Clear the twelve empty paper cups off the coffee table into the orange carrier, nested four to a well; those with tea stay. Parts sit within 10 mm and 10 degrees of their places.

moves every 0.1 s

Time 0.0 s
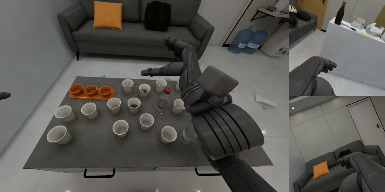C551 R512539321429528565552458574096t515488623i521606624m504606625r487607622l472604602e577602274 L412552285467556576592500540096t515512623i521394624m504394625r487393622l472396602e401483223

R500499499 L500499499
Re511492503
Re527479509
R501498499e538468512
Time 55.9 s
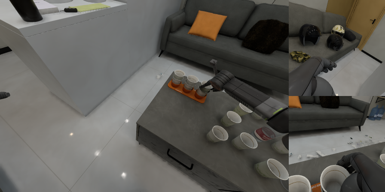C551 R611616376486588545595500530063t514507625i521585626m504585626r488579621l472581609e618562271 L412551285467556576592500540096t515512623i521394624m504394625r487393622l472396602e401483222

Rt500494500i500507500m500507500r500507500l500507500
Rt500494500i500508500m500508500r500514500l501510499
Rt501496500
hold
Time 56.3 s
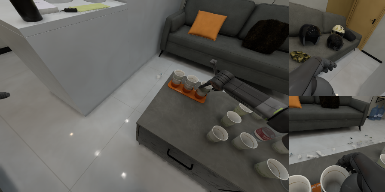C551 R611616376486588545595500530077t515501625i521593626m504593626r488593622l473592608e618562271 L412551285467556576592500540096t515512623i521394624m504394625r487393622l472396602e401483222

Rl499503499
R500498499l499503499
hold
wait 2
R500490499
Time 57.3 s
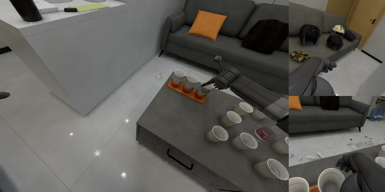C551 R611609371485588545595500531080t515499625i521594626m504595626r488595622l472595607e622559267 L412551285467556576592500540096t515512623i521394624m504394625r487393622l472396602e401483222

R496493450500493500500
R496499445500491500500l500502499
R496501444500490500500
R496503444500489500500
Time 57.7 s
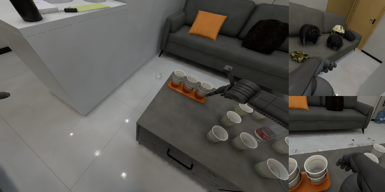C551 R610607353482588543591499540086t515496625i521597626m504597626r488597622l472597606e633555249 L412551285467556576592500540096t515512623i521394624m504394625r487393622l472396602e401483222

R496504444500489500500
R496505443499488500500
R496505444499489500500
R496506444499489500500
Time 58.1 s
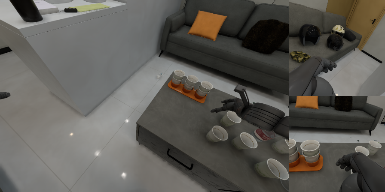C551 R608610328475588540583499556086t515496625i521597626m504597626r488597621l473597606e640546230 L412551285467556576592500540096t515512623i521394624m504394625r487393622l472396602e401483222

R495507445500490501500e503477456
R496508451500492501500
R496508458500494501500
R497508468499496500500
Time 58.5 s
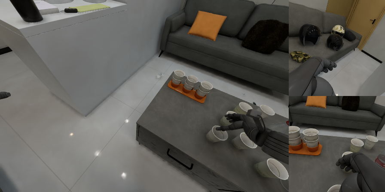C551 R606613308470588537576499565086t515496625i521597626m504597626r488597621l473597606e640537214 L412552285467556576592500540096t515512623i521394624m504394625r487393622l472396602e401483223

R498508476499497500500
R499505488
hold
hold
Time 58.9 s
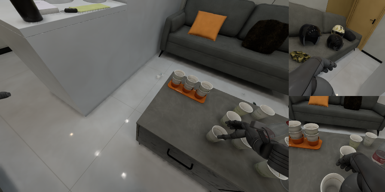C551 R606616302469588535575500567086t515496625i521597626m504597626r488597621l473597606e640535211 L412552285467556576592500540096t515512623i521394624m504394625r487393622l472396602e401483223

hold
hold
R500499499
R500502499
R500509499
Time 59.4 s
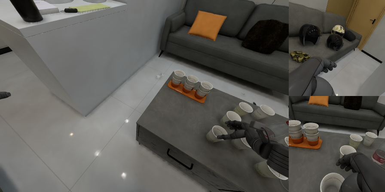C551 R606617302469588535575500567086t515496625i521597626m504597626r488597621l473597606e640535211 L412552285467556576592500540096t515512623i521394624m504394625r487393622l472396602e401483223

R499516499
R499521499
R500521499t500505500i500495500m500495500r500494500l500495502
R500517499t500510500i500490500m500489500r500489500l500489503
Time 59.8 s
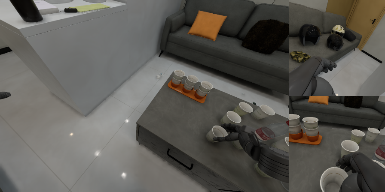C551 R606625302469588535575500567080t515499625i521594626m504595626r488594622l473593608e641538215 L412552285467556576592500540096t515512623i521394624m504394625r487393622l472396602e401483223

R500511499t500511500i500489500m500488500r500488500l500490502
Rt500510500i500491500m500490500r500495500l500496500
R499500499t500502500i500499500m500499500r500496500l499501499
Rt500501500i499500500m500500499r500496500l499501498
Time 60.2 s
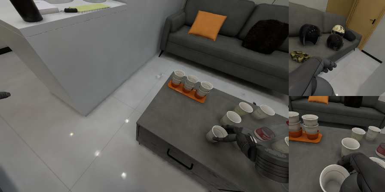C551 R606628301469588535575500567063t515507625i521585626m504586626r488585622l473582611e641539217 L412552285467556576592500540096t515512623i521394624m504394625r487393622l472396602e401483223

Rt500502500m500499500r500495500l499500498
Ri500499500r500499500l499502498
Rr500498500l499500499
R500497500
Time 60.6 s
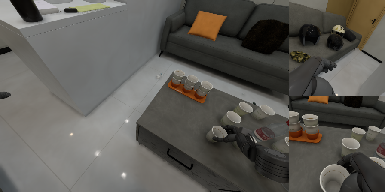C551 R606628301469588535575500567062t515508625i521585626m504585626r488581622l472583609e641539217 L412552285467556576592500540096t515512623i521394624m504394625r487393622l472396602e401483223

R499492503i500499500
R497485507501501500500
R493480517
R490477528t500502500i500499500
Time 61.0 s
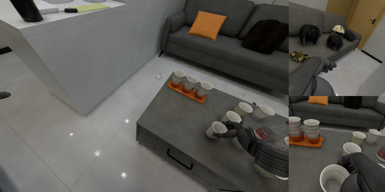C551 R604622307469588536575500566062t515508625i521585626m504585626r488580622l472582609e641539218 L412552285467556576592500540096t515512623i521394624m504394625r487393622l472396602e401483223

R486476539500501500500
R484475545
R483475547500501500500r500499500
R483474548500502499500i500498500m500498500l500499500
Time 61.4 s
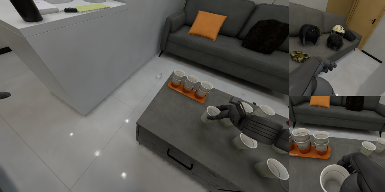C551 R598612325469588536576500565061t516509625i521585626m504585626r488580622l472582609e640546229 L412552285467556576592500540096t515512623i521394624m504394625r487393622l472396602e401483222

R483475548
R483476549501502500500t499502500e487514545
R483477549501502500500t499503500
R483477549501502500500
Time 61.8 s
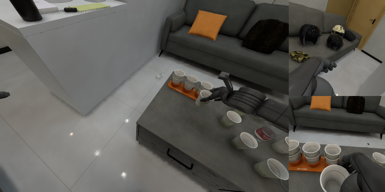C551 R591603345471588537578500563060t515509625i521584626m504584626r488579622l472581609e635551246 L412551285467556576592500540096t515512623i521394624m504394625r487393622l472396602e401483222

R483478549500502500500t500503500
R483479548500502500500
R482479550501502500500
R482481549501502499500
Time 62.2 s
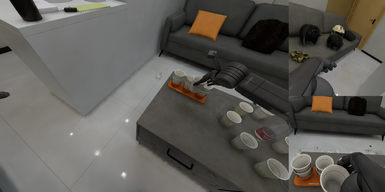C551 R584595365471588537579500561060t515509625i521584626m504584626r488579622l472581609e625554264 L412551285467556576592500540096t515512623i521394624m504394625r487393622l472396602e401483222

R482481550501502499500e463498543
R483482550501502500500e460495541
R483484550501502500500e456495539
R483488550e451496538
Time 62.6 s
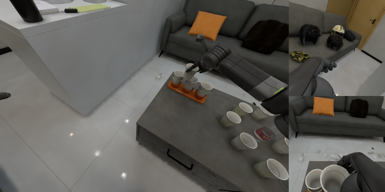C551 R577590386472588538581500559060t515509625i521584626m504584626r488579622l472581609e610554280 L412552285467556576592500540096t515512623i521394624m504394625r487393622l472396602e401483222

R484492546501502499500e449496534
R486497539e451497528
R490504528
R495510517t501502500m500498499r500499500
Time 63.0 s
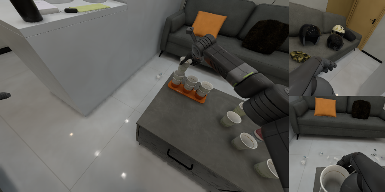C551 R572590401473588538581500558060t515509625i521584626m504584626r488579622l472581609e591552291 L412552285467556576592500540096t515512623i521394624m504394625r487393622l472396602e401483222

R499508508
R500503502
hold
hold
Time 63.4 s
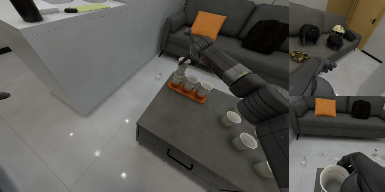C551 R572592402473588539581499558059t516509625i521584626m504584625r488579622l472581609e588553293 L412552285467556576592500540096t515512623i521394624m504394625r487393622l472396602e401483222

hold
hold
R500500499
hold
hold
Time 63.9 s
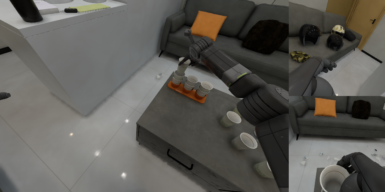C551 R572592402473588539582499558059t516509625i521584626m504584625r488579622l472581609e588553293 L412552285467556576592500540096t515512623i521394624m504394625r487393622l472396602e401483222

hold
R500504498499500501500
R500511497
R500518497
R500520498
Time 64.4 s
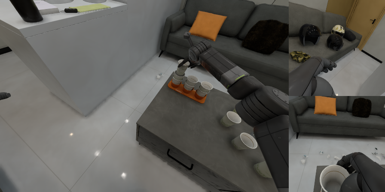C551 R572597402473588538582500558059t516509625i521584626m504583625r488579622l472581609e588555292 L412552285467556576592500540096t515512623i521394624m504394625r487393622l472396602e401483222

R500521498
R500520498
R500516498t500503500i500499500l500499500
R500512499t500502500
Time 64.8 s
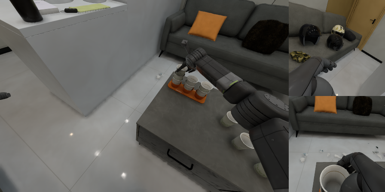C551 R572605402473588538581500558059t516510625i521584626m504583625r488579622l472581609e587559292 L412552285467556576592500540096t515512623i521394624m504394625r487393622l472396602e401483222

R500507499t500501500m500499500l501500500
R500504499t500499500i500501500m500501500r500501500l500501500
Rt500498500i500502500m500502500r500502500l500502500
Rt500497500i500503500m500503500r500503500l500503500
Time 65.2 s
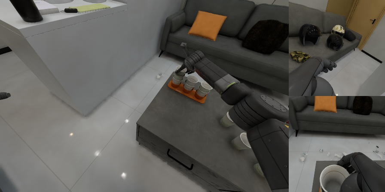C551 R572608402473588538582500558061t516509625i521584626m504585625r488579622l472581609e587561292 L412552285467556576592500540096t515512623i521394624m504394625r487393622l472396602e401483222

Rt500497500i500503500m500503500r500503500l500504500
Rt500494500i500506500m500506500r500508500l500508500
Rt500494500i500507500m500507500r500513500l500511498
hold
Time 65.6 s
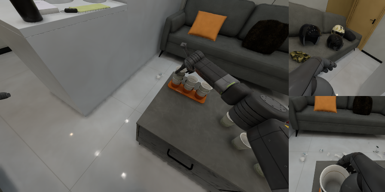C551 R572608402473588538582500558073t516503625i521591626m504591625r488588622l472592608e587561292 L412552285467556576592500540096t515512623i521394624m504394625r487393622l472396602e401483222

hold
R500498498r500501500
hold
hold
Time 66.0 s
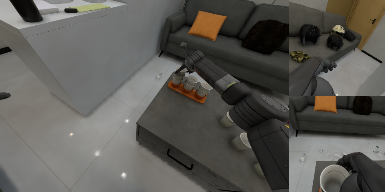C551 R572608402473588538582500558077t515501625i521593626m503593625r488594622l473593608e587560292 L412552285467556576592500540096t515512623i521394624m504394625r487393622l472396602e401483222

R500498499
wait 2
R500490498
R501481497
R507477487500501500500e518490495
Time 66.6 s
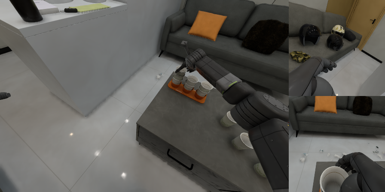C551 R572604402473588538582500558077t516501625i521593626m504593625r488594622l473593608e588559292 L412552285467556576592500540096t515512623i521394624m504394625r487393622l472396602e401483222

R514481475500502500500t499496500i500504500m500504501r500504500l500505498e533492487
R523489462500504500500e545497477
R527497454500506501500m501503500e548501471
R530502449500507501500t500499500e547502467
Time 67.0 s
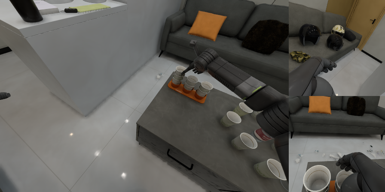C551 R580599388475588540585500553085t515497625i521597626m504597626r488597622l473597606e605557283 L412552285467556576592500540096t515512623i521394624m504394625r487393622l472396602e401483222

R530504448499507500500e542501466
R530504448499508500500e537499465
R531505448500509500500e533498464
R530505449500509500500e530497464
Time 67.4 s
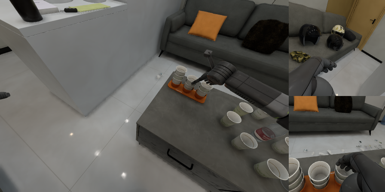C551 R592602368479588543590500543086t515497625i521597626m504597625r488597622l473598606e621557269 L412552285467556576592500540096t515512623i521394624m504394625r487393622l472396602e401483222

R530506449499510500500e527496463
R530507449499510500500e524495463
R530505449500510500500e522492462
R530507448500510500500e520492461
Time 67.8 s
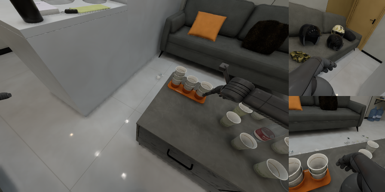C551 R604604351485588545595500532086t515497625i521597626m504597625r488598622l473598606e632554253 L412552285467556576592500540096t515512623i521394624m504394625r487393622l472396602e401483223

R529507450499510500500e517489462
R529506450499510500500
R529506449500510500500
R529508449500509500500
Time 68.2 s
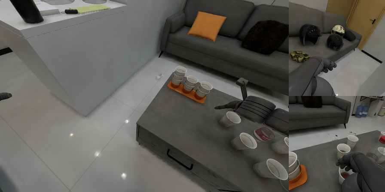C551 R616608330491588546598500518086t515497625i521597626m504597625r488598622l473598606e638549237 L412552285467556576592500540096t515512623i521394624m504394625r487393622l472396602e401483223

R530508450500509500500
R529508451500508500500
R528508451499507500500e502482460
R526508454499506500500
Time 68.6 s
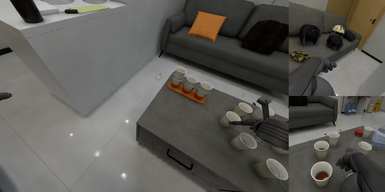C551 R630612307498588547600500505086t515497625i521597626m504597625r488598622l473598606e641541219 L412552285467556576592500540096t515512623i521394624m504394625r487393622l472396602e401483223

R522508461500505500500
R518508470500503500500
R513508478500502500500
R507505488
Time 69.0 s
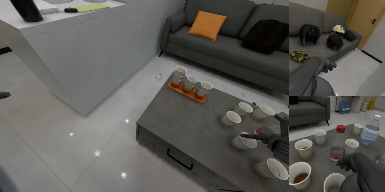C551 R638615295500588547600500500086t515497625i521597626m504597625r488598622l473598606e640535209 L412551285467556576592500540096t515512623i521394624m504394625r487393622l472396602e401483223

hold
hold
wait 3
R499498501
hold
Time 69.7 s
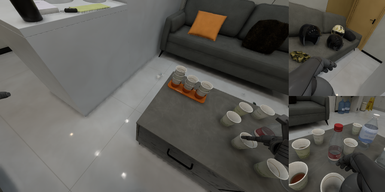C551 R639616294500588547600500500086t515497625i521597626m504597625r488598622l473598606e640534209 L412551285467556576592500540096t515512623i521394624m504394625r487393622l472396602e401483223

hold
hold
R500505499500501500500
R500513499
R500520499
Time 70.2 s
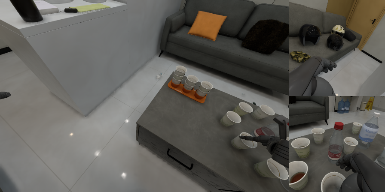C551 R639619294500588547600500499086t515497625i521597626m504597625r488598622l473598606e640535211 L412551285467556576592500540096t515512623i521394624m504394625r487393622l472396602e401483223

R500521499t500501500i500499500m500497500r500498500l500498501
R499518499t500507500i500493500m500492500r500492500l500493503
R499514499t500510500i500489500m500488500r500488500l500489503
R499508499t500510500i500490500m500489500r500488500l500490502
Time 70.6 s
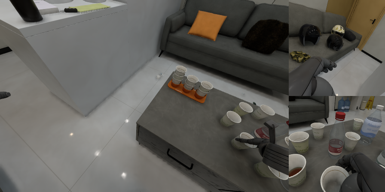C551 R639627294500588547600500499072t515503625i521590626m504589625r488590622l473590609e641538215 L412551285467556576592500540096t515512623i521394624m504394625r487393622l472396602e401483222

R500502499t500508500i500497500m500495500r500495500l500496500
Rt500502500i500497500m500497500r500497500l500499500
Rt500499500i500501500m500499500r500496500l500497500
Rt500499500i500499500
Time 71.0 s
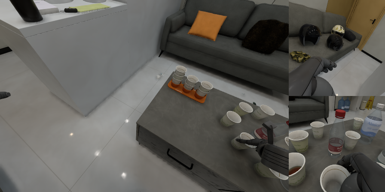C551 R639628294500588547600500499063t515507625i521585626m504584625r488583622l473585609e641538216 L412551285467556576592500540096t515512623i521394624m504394625r487393622l472396602e401483222

Rt500501500l500497500
hold
R499494500
R499486500t500502500m500498500
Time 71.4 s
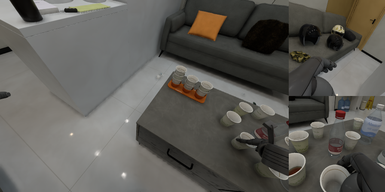C551 R639626294500588547600500499063t515507625i521585626m504584625r488580622l473582609e641538215 L412551285467556576592500540096t515512623i521394624m504394625r487393622l472396602e401483222

R498474503r500499500
R496464507
R491458516500499500500i500499500l500499500e500500493
R486456526499498500500e501508504
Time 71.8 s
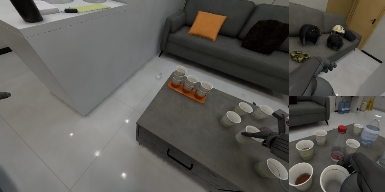C551 R636613299500588547600500500062t515507625i521585626m504584626r488580622l473581609e640536212 L412552285467556576592500540096t515512623i521394624m504394625r487393622l472396602e401483223

R482460536500497500500
R479465542500496500500t500502500
R477471546500496500500r500499500
R476476548500496500500m500498500
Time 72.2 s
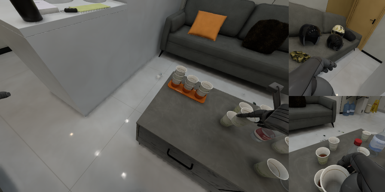C551 R628599316497589546600500505061t515508625i521584626m504584626r488579622l473581609e641542222 L412551285467556576592500540096t515512623i521394624m504394625r487393622l472396602e401483222

R475480549501495499500
R475483550501494499500
R474485551501494500500t499502500i500499500
R474488551500494500500e483513549
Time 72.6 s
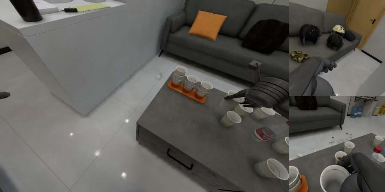C551 R617593337494589546599500513061t515508625i521584626m504583626r488579622l473581609e637550241 L412551285467556576592500540096t515512623i521394624m504394625r487393622l472396602e401483222

R474490551500494500500l500499500
R474491552501494500500t500502500
R474494552501494500500
R474495552501494499500
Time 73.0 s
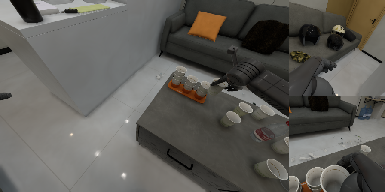C551 R608591356490589545598501520060t515508625i521584626m504583626r488579622l472580609e628554260 L412552285467556576592500540096t515512623i521394624m504394625r487393622l472396602e401483223

R474496551501494499500e468504543
R474497551501495500500t500502500m500498500r500499500e465501541
R476497549501496500500e462501538
R478498544501497500500e462501533
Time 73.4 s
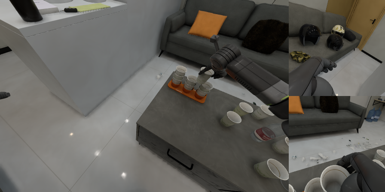C551 R597590376487589544596501528060t515508625i521584626m504583626r488578622l472580609e614555277 L412551285467556576592500540096t515512623i521394624m504394625r487393622l472396602e401483222

R483501535501498499500e466501527
R487504527501498499500i500499500e471501521
R492503517t500503500
R497500507
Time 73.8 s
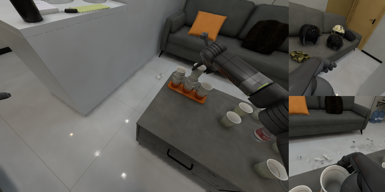C551 R592592389486589544595500530060t515508625i521583626m504583626r488578622l472580609e603555285 L412552285467556576592500540096t515512623i521394624m504394625r487393622l472396602e401483222

Rm500497500l500499500
R500500499r500499500
Rm500497499
hold
